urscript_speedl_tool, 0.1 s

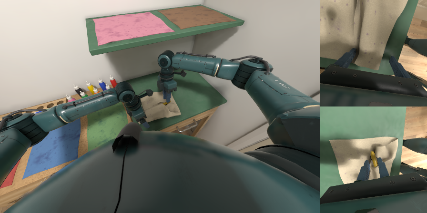R 37 452 382, 5 98 -21, 46 -20 -86, 25. L -84 491 281, 21 98 4, 38 -4 -92, 98. Base. Head -13 54. Camera 1309, 0 81 59, 100 0 0

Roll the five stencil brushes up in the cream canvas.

speedl(in_tool([-0.002, 0.003, 0.026, 0.03, 0.02, -0.06]), a=5) # right
rq_move(198) # right
speedl(in_tool([0.000, 0.000, 0.000, 0.00, 0.00, 0.00]), a=5) # left
rq_move(28) # left
set_base([0.000, 0.000, 0.00])
set_head([0.00, 0.00])
